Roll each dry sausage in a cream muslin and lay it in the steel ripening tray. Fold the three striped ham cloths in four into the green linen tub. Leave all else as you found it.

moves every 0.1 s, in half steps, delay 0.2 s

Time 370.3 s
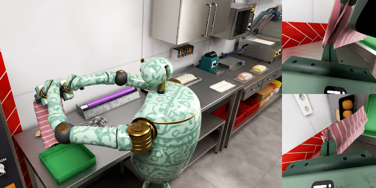C529 R386675555438566543544574450004e478651572 L364675535439566543545574450002e429661450

R502530500e493568492 L500530500e498548510
R500546500e493588492 L500546500e498566508
R500554500500500500500e494594491 L498554500e499570506
R500552500e494590489 L500552500e499564506
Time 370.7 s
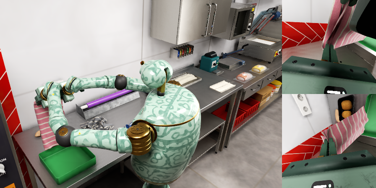C529 R386680555438566543545574450004e478658571 L364679535439566543545574450002e429666451

R502542498e495584485 L502544498e497556505
R504526499e494574480 L502526498e497546505
Re496548481 Le499526506
hold
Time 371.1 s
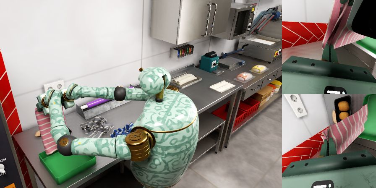C529 R386690555438566543545574450004e476677569 L364689535439566543545574450002e429679452

L502496500
hold
hold
hold
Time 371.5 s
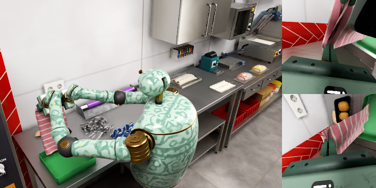C529 R386690555438566543545574450004e476683566 L364689535439566543545574450002e429682453

hold
hold
hold
hold
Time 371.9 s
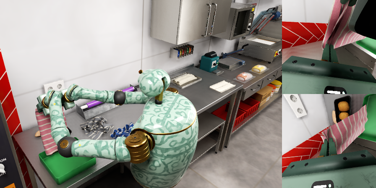C529 R386691555438566543545574450004e476683566 L364690535439566543545574450002e429682453

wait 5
R502506500 L502508498
R504516501 L502516498
R504522499 L502520498
R504520499498500500500 L504520499498500500500
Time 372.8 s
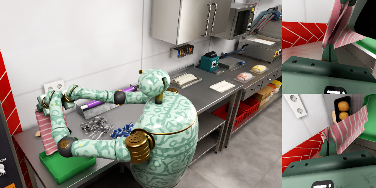C529 R386691555438566543545574450004e476683566 L364690535439566543545574450002e429683452

R506520499 L504522499
R506520499 L505522497
R507520497 L505520497498498500500
R507520495498502498500 L505520495
